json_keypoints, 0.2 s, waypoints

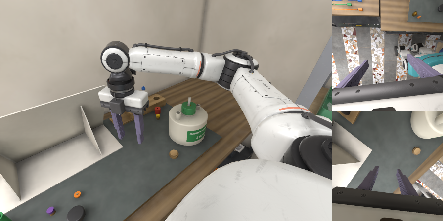R 453 -297 141, -1 0 -100, -94 -35 1, 59. L 230 340 371, 0 0 -100, 0 -100 0, 128. Base. Head -51 35. Camera 125 -69 514, 51 -64 -57, -78 -62 0
{"right": {"points": [454.2, -296.8, 261.1, 490.5, -283.6, 140.9, 416.3, -310.8, 141.4]}, "left": {"points": [229.9, 340.0, 491.0, 230.2, 266.0, 371.0, 229.9, 414.0, 371.1]}, "base": [0.0, 0.0, 0.000], "head": [-0.899, 0.611]}

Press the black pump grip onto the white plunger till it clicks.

{"right": {"points": [456.1, -242.5, 244.1, 489.1, -222.3, 123.9, 421.9, -263.9, 124.4]}, "left": {"points": [229.9, 340.0, 491.4, 230.1, 265.9, 371.4, 229.9, 413.9, 371.3]}}
